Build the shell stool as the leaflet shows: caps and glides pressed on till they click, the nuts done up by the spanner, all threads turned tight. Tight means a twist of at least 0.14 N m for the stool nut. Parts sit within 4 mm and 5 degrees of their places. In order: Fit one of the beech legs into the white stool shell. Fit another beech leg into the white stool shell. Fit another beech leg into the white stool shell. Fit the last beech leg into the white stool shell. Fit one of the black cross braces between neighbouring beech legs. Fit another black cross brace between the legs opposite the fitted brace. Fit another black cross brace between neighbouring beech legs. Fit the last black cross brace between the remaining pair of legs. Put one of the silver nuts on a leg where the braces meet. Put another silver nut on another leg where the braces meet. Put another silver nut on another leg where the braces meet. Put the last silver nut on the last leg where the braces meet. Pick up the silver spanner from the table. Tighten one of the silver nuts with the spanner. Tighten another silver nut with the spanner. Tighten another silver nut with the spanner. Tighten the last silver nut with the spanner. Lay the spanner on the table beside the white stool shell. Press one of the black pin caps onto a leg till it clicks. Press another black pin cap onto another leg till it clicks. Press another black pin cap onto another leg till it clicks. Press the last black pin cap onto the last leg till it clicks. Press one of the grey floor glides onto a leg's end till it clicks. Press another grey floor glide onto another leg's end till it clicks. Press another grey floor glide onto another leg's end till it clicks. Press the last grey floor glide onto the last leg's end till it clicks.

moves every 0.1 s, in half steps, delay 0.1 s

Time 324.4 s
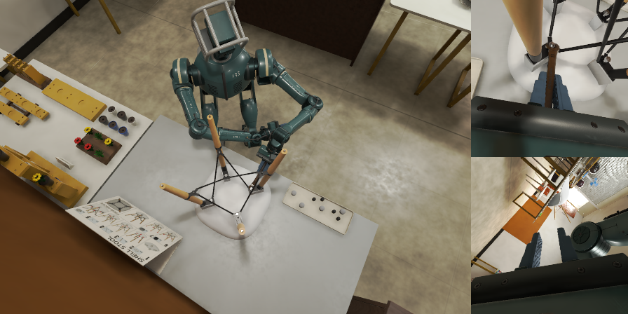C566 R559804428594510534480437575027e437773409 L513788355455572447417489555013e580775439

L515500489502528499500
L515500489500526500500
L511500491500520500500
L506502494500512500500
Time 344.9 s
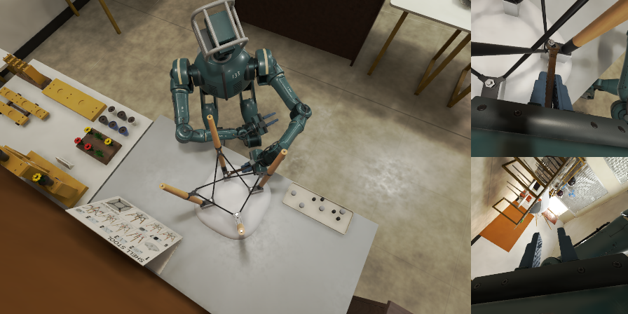C566 R538801443588501547462443573027e419777406 L493787361432573491478491597013e568771428

L483500547500440500500
L472500544501434502500
L466500538501436502500
L465500527501442502500
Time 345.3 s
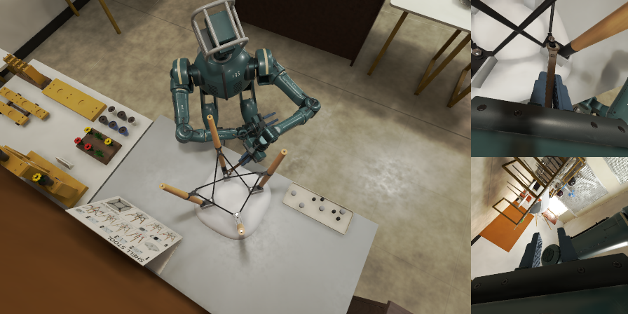C566 R538801443588501547462443573027e419777406 L488787371443573462437491577013e576769434

L474502515501460502500
L490500506501482502500
hold
L502500499500500500500
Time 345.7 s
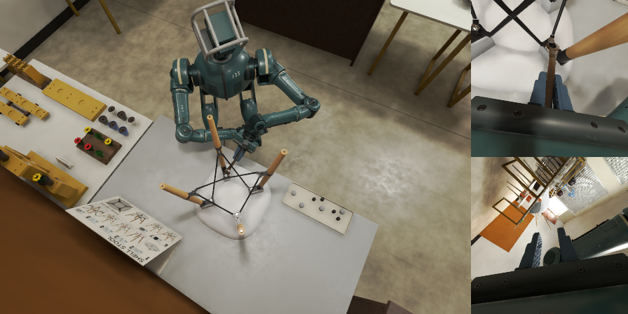C566 R538801443588501547462443573027e419777406 L484787374453572449420490560013e574768432

hold
L493502504500492500500
L483502510500480500500
L475500512499470498500
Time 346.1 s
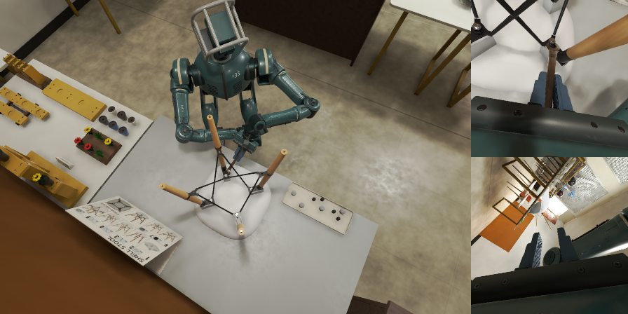C566 R538801443588501547462443573027e419777406 L483787374455572447418490556013e573768431

L475500509500466500500
L475498505500468500500
L479500503500472500500
L486502499498480501500
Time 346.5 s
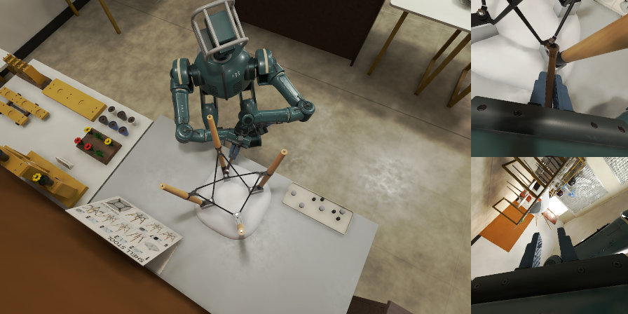C566 R538801443588501547462443573027e419777406 L477787376470572438406490534013e563766425

L493502495499490503500
L503500494501502502500
L513498490500516500500
L524496486502532499500
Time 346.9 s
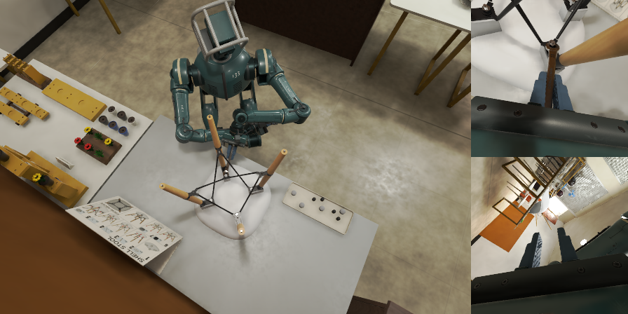C566 R538801443588501547462443573027e419777406 L477787375472572437405490530013e564767425

L530496485502542499500
L534496483500548500500
L532498479497550499500
L530498476496552498500
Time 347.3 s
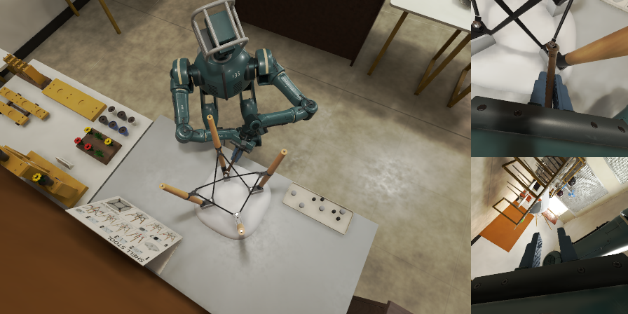C566 R538801443588501547462443573027e419777406 L483787371451573451422488561013e574768432

L528498472496554498500
L524498470497554499500
L520500466497554499500
L515502466495552499500
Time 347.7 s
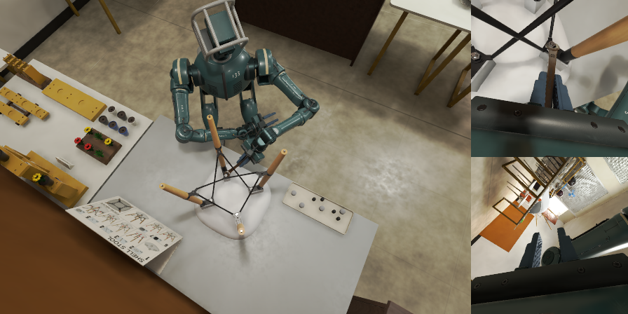C566 R538801443588501547462443573027e419777406 L489787365436573476454489588013e571770430

L513502470495548499500
L512500481497532499500
L513500499
L509498520499484498500
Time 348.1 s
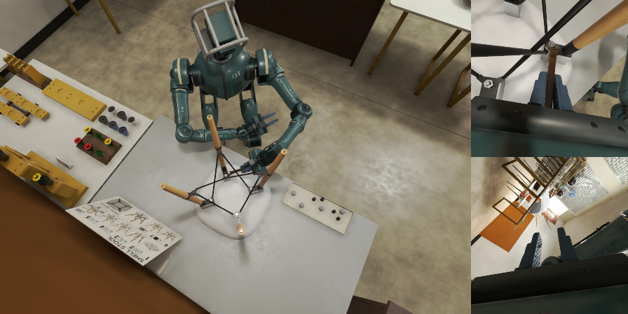C566 R538801443588501547462443573027e419777406 L492787360431573495482490598013e564769426

L498498536499458498500
L485498546499442498500
L474500547500434500500
L467500540501434502500
